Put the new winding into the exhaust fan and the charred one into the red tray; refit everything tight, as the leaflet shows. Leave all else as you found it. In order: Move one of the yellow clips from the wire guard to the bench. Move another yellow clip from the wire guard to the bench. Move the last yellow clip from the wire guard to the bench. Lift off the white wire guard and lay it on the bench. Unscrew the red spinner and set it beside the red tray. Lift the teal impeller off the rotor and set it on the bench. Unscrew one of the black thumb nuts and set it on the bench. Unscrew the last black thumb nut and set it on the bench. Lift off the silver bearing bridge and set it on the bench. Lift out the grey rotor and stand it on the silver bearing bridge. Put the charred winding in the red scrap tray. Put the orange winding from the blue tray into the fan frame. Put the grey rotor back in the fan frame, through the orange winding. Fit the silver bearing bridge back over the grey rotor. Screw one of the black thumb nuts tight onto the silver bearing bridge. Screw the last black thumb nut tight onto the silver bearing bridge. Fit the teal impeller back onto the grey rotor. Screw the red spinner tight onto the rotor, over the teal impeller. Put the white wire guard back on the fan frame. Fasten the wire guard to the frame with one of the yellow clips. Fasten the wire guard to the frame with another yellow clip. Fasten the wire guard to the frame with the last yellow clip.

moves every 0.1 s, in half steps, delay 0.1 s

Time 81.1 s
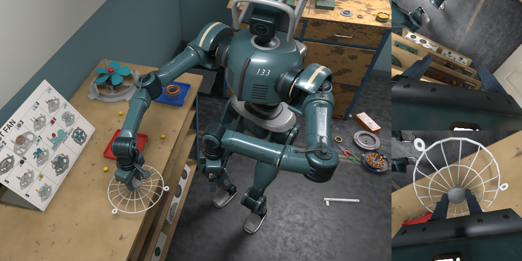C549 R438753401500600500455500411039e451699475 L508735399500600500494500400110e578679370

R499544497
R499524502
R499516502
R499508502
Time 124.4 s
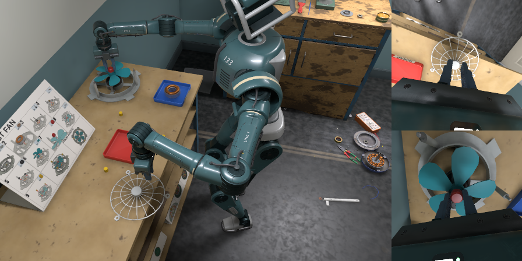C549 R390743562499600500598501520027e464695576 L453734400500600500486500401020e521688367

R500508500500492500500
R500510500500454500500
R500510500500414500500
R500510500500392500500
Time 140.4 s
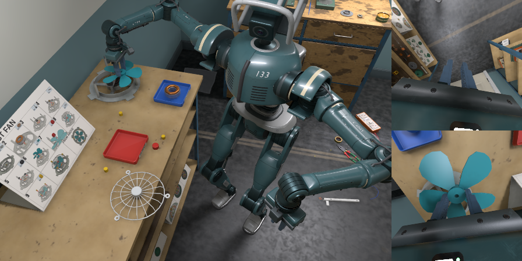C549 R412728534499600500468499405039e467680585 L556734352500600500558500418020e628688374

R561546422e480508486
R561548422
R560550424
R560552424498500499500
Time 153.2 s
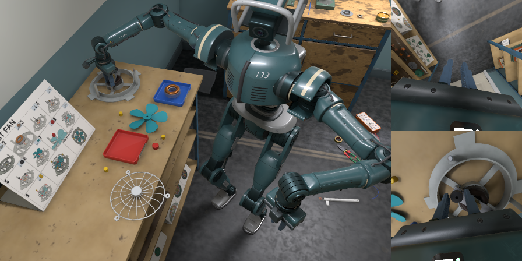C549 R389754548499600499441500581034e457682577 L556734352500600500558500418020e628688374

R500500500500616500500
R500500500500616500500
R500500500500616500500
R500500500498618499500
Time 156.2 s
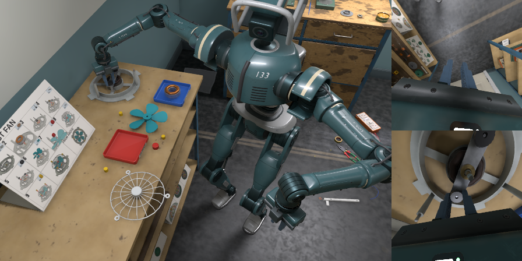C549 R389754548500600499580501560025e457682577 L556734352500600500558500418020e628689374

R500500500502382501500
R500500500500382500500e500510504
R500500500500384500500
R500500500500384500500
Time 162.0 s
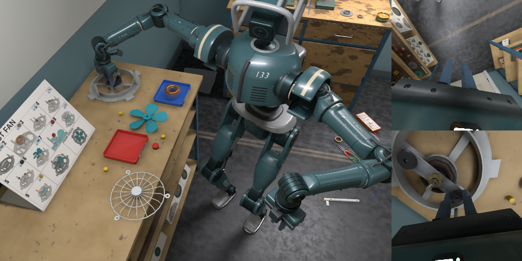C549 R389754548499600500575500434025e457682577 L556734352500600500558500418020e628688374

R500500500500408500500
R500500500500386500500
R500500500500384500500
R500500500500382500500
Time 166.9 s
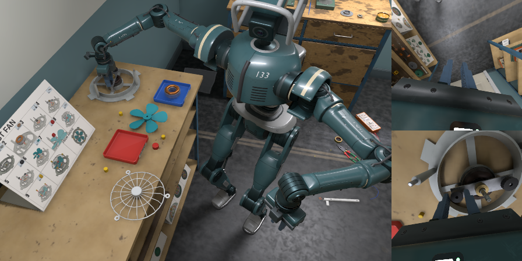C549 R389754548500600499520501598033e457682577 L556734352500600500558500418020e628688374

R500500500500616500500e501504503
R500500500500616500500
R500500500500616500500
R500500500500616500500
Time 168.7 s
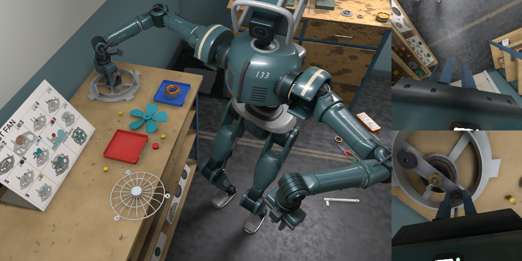C549 R389754548499600500575500434025e457682577 L556734352500600500558500418020e628688374

R500500500500406500500
R500500500500386500500
R500500500500384500500e501506503
R500500500502384501500
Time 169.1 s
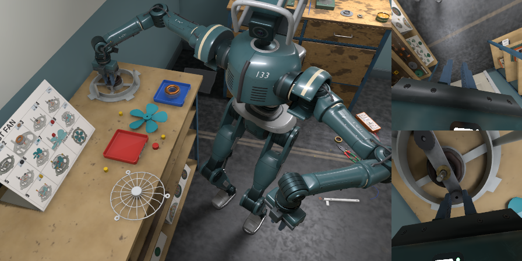C549 R389754548500600499598500481025e457682577 L556734352500600500558500418020e628688374

R500500500502384501500
R500500500502384501500
R500500500502382501500
R500500500502382501500
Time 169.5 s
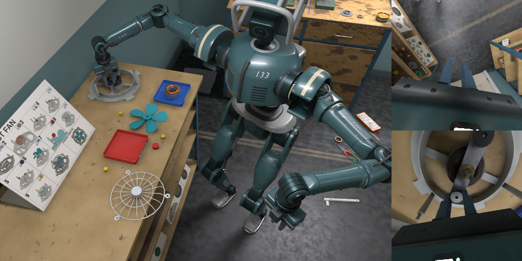C549 R389754548500600499580501560025e457683577 L556734352500600500558500418020e628688374

R500500500502384501500
R500500500500384500500
R500500500499384502500
R500500500499384502500
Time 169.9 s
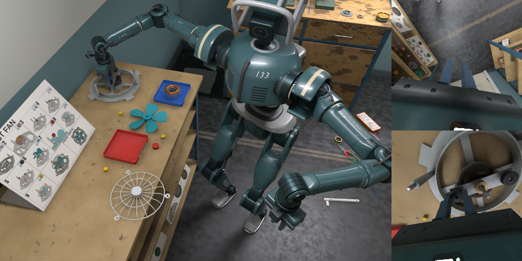C549 R389754548500600499510501600025e457683577 L556734352500600500558500418020e628688374

R500500500500384500500
R500500500500384500500
R500500500499382502500e500508504
R500500500499384502500
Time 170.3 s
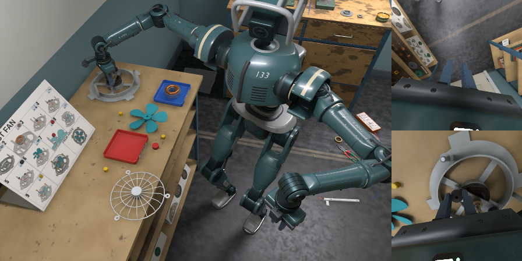C549 R389754548500600499433500574025e457682577 L556734352500600500558500418020e628688374

R500500500500384500500
R500500500500384500500
R500500500499384502500
R500500500499382502500
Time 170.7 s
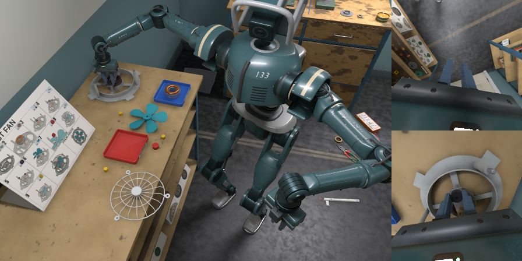C549 R389754548500600499400500500025e457683577 L556734352500600500558500418020e628688374

R500500500499382502500
R500500500499384502500
R500500500499384502500
R500500500499384502500
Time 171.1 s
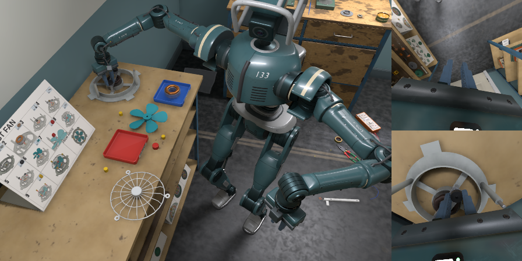C549 R389754548500600499433500426025e457683577 L556734352500600500558500418020e628688374

R500500500499390502510
R500500500499428502508
hold
R500500500500496500500
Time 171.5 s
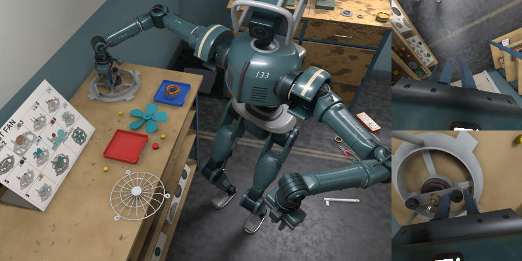C549 R389754548500600499498499400035e457683577 L556734352500600500558500418020e628688374

hold
hold
hold
hold
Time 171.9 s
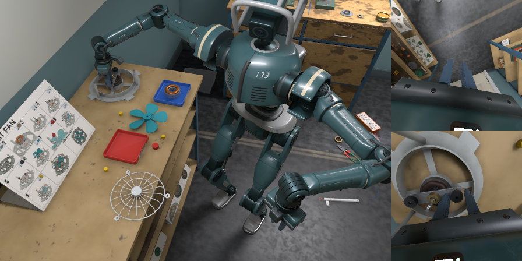C549 R389754548500600499500499400033e457683577 L556734352500600500558500418020e628688374

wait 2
R500500500500546500500
R500500500500590500500
R500500500500610500500
R500500500500612500500
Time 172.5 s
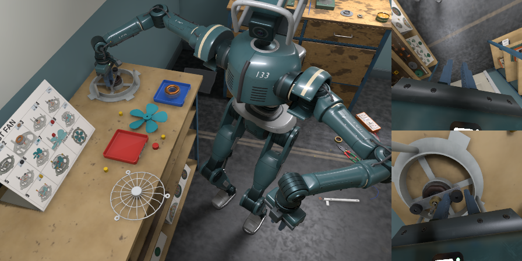C549 R389754548500600499470499405033e457683577 L556734352500600500558500418020e628688374

R500500500500612500500
R500500500500612500500
R500500500500614500500e501504503
R500500500500614500500
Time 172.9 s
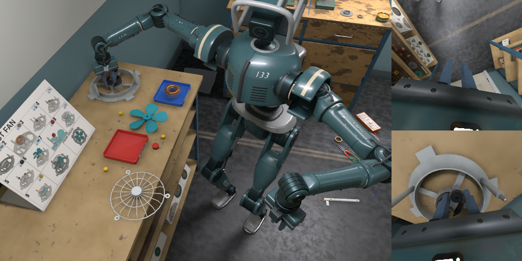C549 R389754548500600500410500455033e457683577 L556734352500600500558500418020e628688374

R499500497499612502500
R500500500500612500500
R500498500498612499500
R500500500498612499500
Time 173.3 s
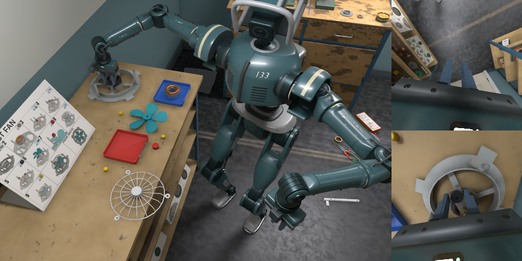C549 R389754548499600500406500534033e457683577 L556734352500600500558500418020e628688374

R500500500500614500500
R500500500500612500500
R500500500500612500500
R500500500500612500500
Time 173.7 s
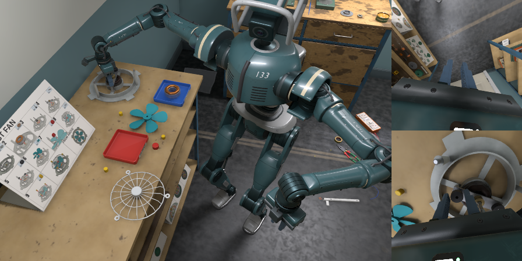C549 R389754548500600499460501592033e457682577 L556734352500600500558500418020e628688374

R500500500500614500500
R500500500500612500500e501504503
R500500500500612500500
R498500499500612500500
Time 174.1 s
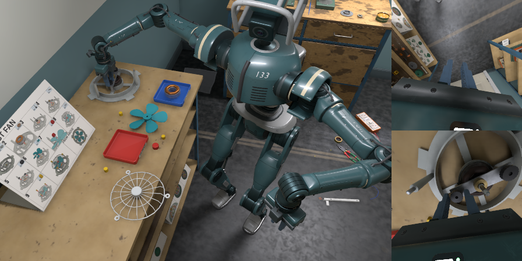C549 R389754548499600499539501592033e457682578 L556734352500600500558500418020e628688374

R500502500500612500500
R500500500498612499500
R500498500498614499500
R500500500500614500500
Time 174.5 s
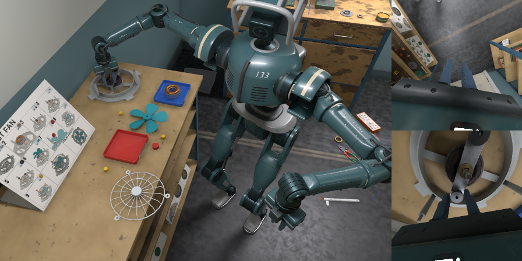C549 R389754548499600499593501536033e457682577 L556734352500600500558500418020e628688374

R500500500500612500500
R500500500500604500500
R500500500498568499500
hold
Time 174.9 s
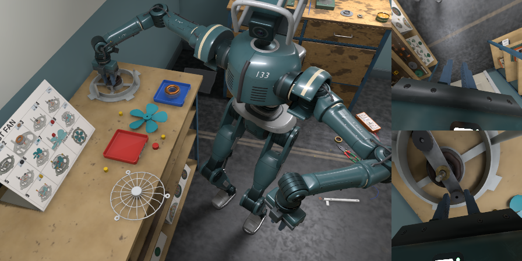C549 R389754548499600500591501459033e457682577 L556734352500600500558500418020e628688374

R500500500500504500500
R502500501500500500467
hold
R500500500
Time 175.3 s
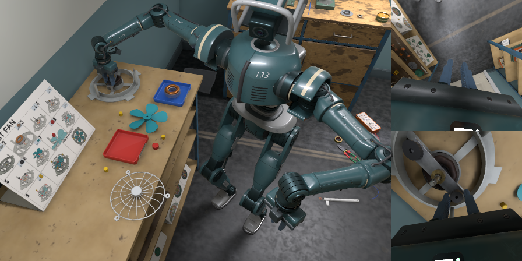C549 R389754548500600499586500448028e457682577 L556734352500600500558500418020e628688374

hold
hold
hold
R500500500500454500500
R500500500502408501500e499506502
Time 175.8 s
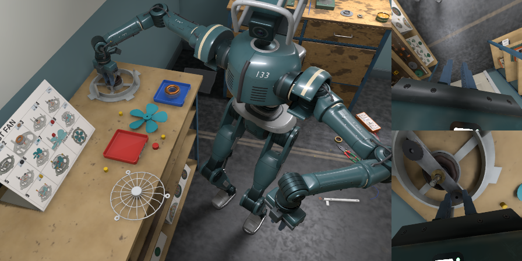C549 R389754548500600499587500450025e457682577 L556734352500600500558500418020e628688374

R500500500502386501500
R500500500502386501500
R500500500502384501500
R500500500502384501500
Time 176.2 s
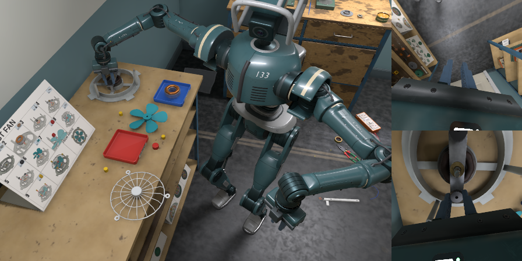C549 R389754548500600499596500528025e457683577 L556734352500600500558500418020e628688374

R500500500500384500500
R500500500500384500500
R500500500499386502500
R500500500499386502500
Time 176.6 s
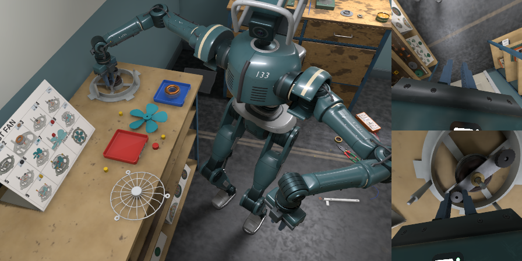C549 R389754548500600499544501590025e457683577 L556734352500600500558500418020e628688374

R500500500502384501500
R500500500500384500500
R500500500499384502500
R500500500499384502500e500508504
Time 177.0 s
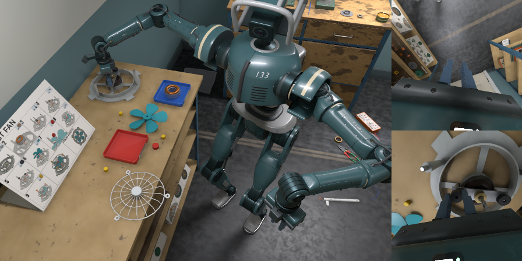C549 R389754548500600499464501593025e457682577 L556734352500600500558500418020e628688374

R500500500500384500500
R500500500502386501500
R500500500502386501500
R500500500500384500500
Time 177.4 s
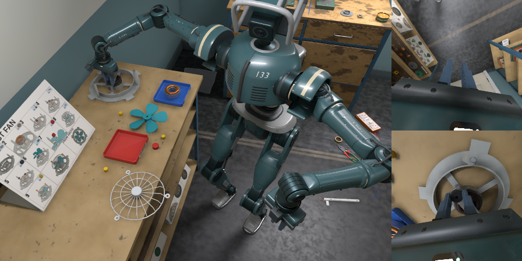C549 R389754548500600499407500537025e457683578 L556734352500600500558500418020e628688374

R500500500499384502500
R500500500499386502500
R500500500499384502500
R500500500499384502500
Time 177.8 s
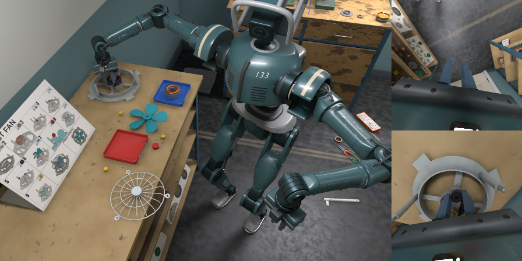C549 R389754548500600499410499457025e457683577 L556734352500600500558500418020e628688374

R500500500502384501500
R500500500502386501500
R500500500500386500500
R500500500500392500500
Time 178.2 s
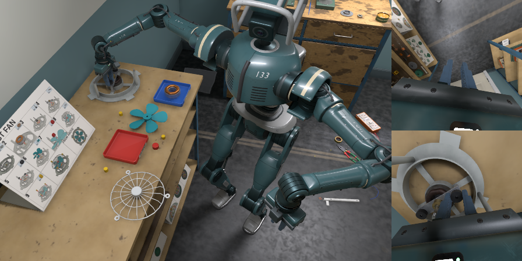C549 R389754548499600499471499404025e457683578 L556734352500600500558500418020e628688374

R500498500500430500500
hold
R500496500500496500500
R500496500
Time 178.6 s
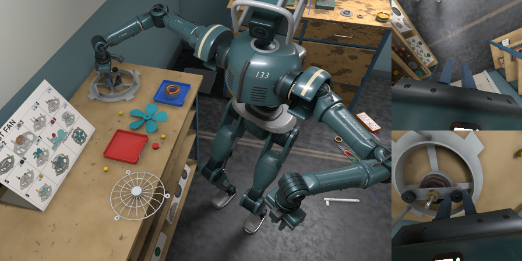C549 R389753548500600499512499401025e457683578 L556734352500600500558500418020e628688374

R500496500
hold
hold
hold
R500490500
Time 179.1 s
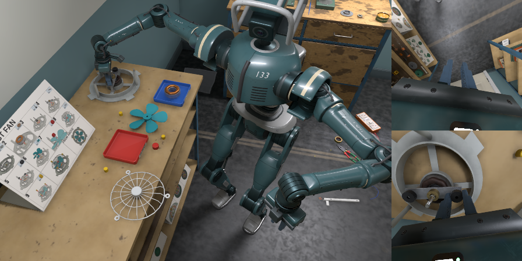C549 R389753548500600499512499401025e457683578 L556734352500600500558500418020e628688374

R500480496
R506474473
R515478451
R518490437
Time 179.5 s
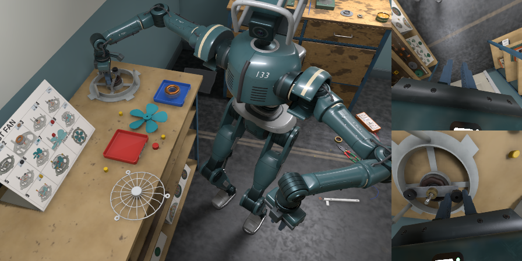C549 R390749545500600499512499401025e457682578 L556734352500600500558500418020e628688374

R519504435
R521516424
R524524415
R526528411
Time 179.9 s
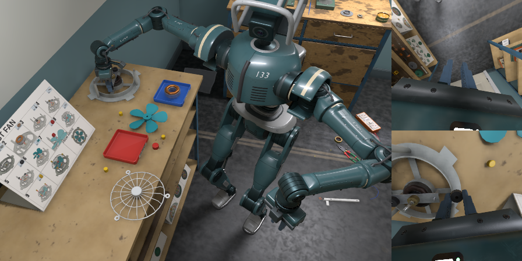C549 R394750530500600499512499401025e455684575 L556734352500600500558500418020e628688374

R524526415
R524526419
R524526419
R525528413e471524458
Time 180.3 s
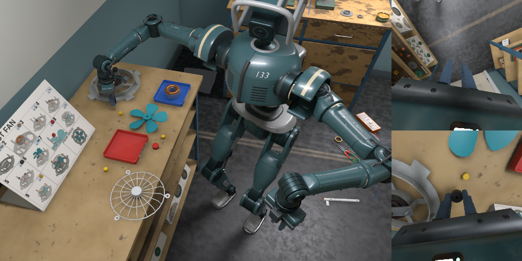C549 R399755512500600499512499401025e450690569 L556734352500600500558500418020e628688374

R526530411e473528452
R521530424e476528454
R517534447e483522465
R507530472e490512478
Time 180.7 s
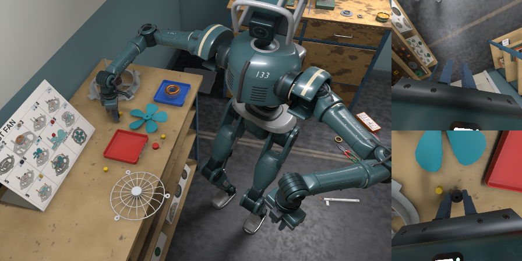C549 R404762496500600500512500401025e444696560 L556734352500600500558500418020e628688374

R502528489e495512488
R500524500
R502518501
R500508500
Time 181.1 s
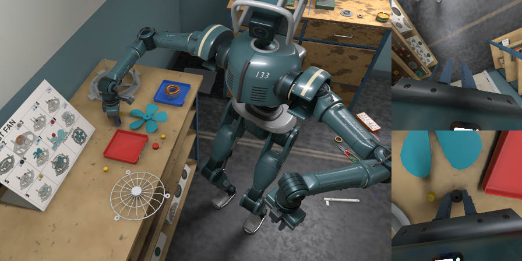C549 R405767493500600499512499401025e443699557 L556734352500600500558500418020e628688374

hold
hold
R500504500500500500511
hold
hold
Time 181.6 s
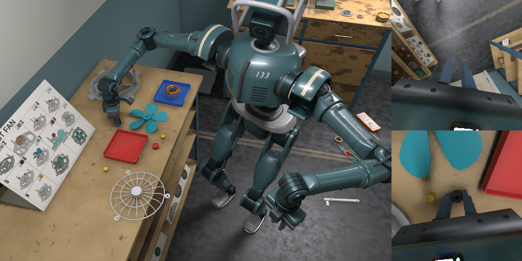C549 R405767493499600499512499401027e443699557 L556734352500600500558500418020e628688374

hold
R501496503
R499484502
R499468502500504500500
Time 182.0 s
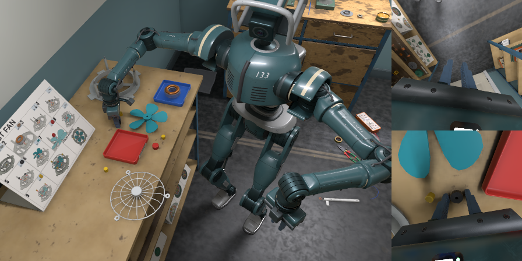C549 R405768493499600499512499401036e443699557 L556734352500600500558500418020e628688374

R498456508500518500500
R498452520501532498500
R492452542500538500500
R490458561500540500500
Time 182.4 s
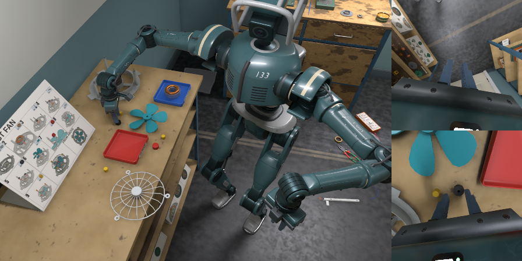C549 R404760495500600499500499400036e444696559 L556734352500600500558500418020e628688374

R487464574500540500500
R488470576501540498500
R485472577500540500500
R485474577500540500500
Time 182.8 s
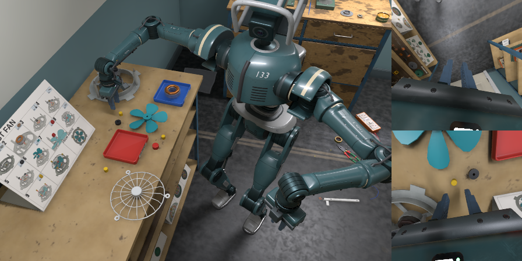C549 R402752509500600499472499404036e449690568 L556734352500600500558500418020e628688374

R488474576500540500500
R489474575501542498500
R486474575502542501500
R486474575502540501500
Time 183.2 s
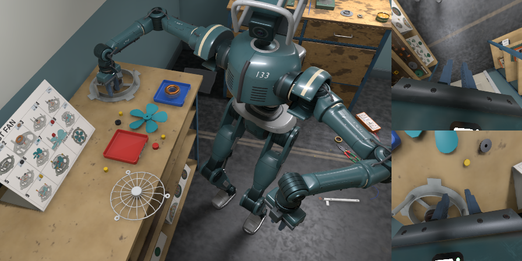C549 R400746525500600500445499417036e455684576 L556734352500600500558500418020e628688374

R486474575500540500500
R486474575500540500500
R486476575500540500500
R488480576500540500500
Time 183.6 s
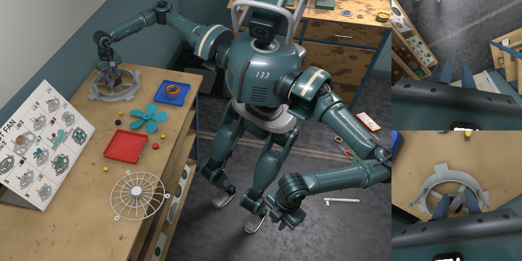C549 R397741541499600500423499436036e461680581 L556734352500600500558500418020e628688374

R487486578500540500500e517498515
R487490578500540500500e516496512
R484496579502540501500e509498508
R487502578503540499500e507494504
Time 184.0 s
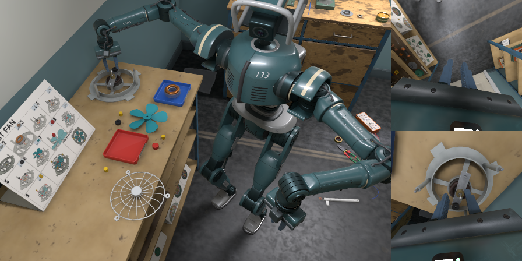C549 R394738557499600499408499461036e465678584 L556734352500600500558500418020e628689374

R488512569500540500500e503494502
R491524559500540500500
R493538540502540501500
R495548525502544501500
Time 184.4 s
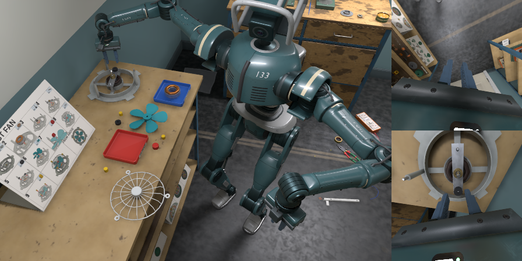C549 R392740572500600500401500490036e466677584 L556734352500600500558500418020e628688374

R497534510500568500500
R500512504499596502500
R500500500501610503500e503500502
R500498500501612503500
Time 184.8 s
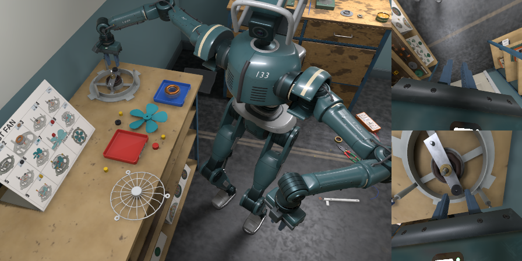C549 R391747575500600500407500537036e464677583 L556734352500600500558500418020e628688374

R499500497500612500500
R500500500500614500500
R500500500499614502500
R500500500501614503500e503500502
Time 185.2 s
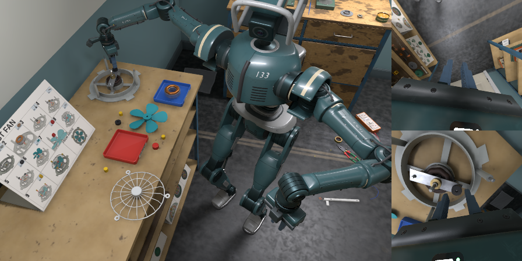C549 R391747575500600501463499593036e464677583 L556734352500600500558500418020e628688374

R500500500499614502500
R500500500499614502500
R501500503500614500500
R500500500500612500500
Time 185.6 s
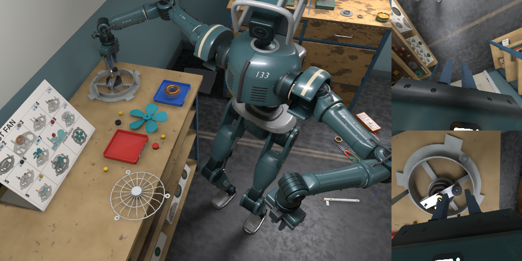C549 R391747575499600501543500590036e465677583 L556734352500600500558500418020e628688374

R500500500500612500500
R500500500499614502500e500498500
R500500500501614503500
R501500498499614502500
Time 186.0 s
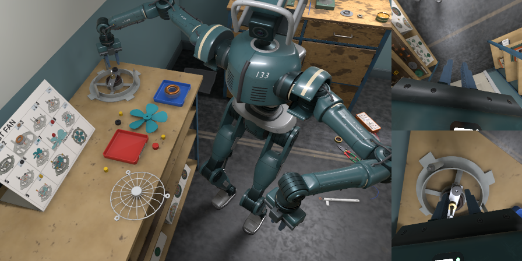C549 R391747575500600501595500531036e464676583 L556734352500600500558500418020e628688374

R500500500500614500500
R500500500500614500500e498502499
R500500500500612500500
R501500498499604502500
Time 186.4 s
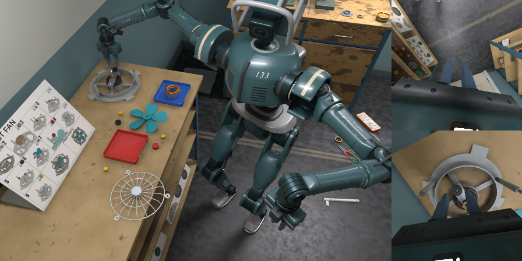C549 R391747575500600501588500452036e464675583 L556734352500600500558500418020e628688374

R500500500499568502500
R500500500500528500500
hold
hold
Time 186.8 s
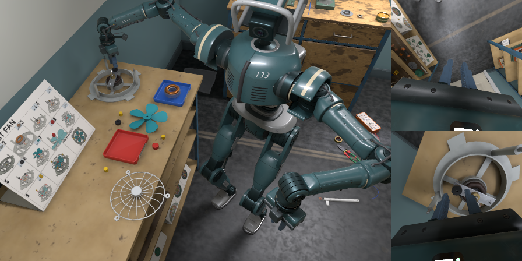C549 R391747575500600501553501415036e464674583 L556734352500600500558500418020e628688374

R500512500
R500520500497500501500
R500518500
R500506500
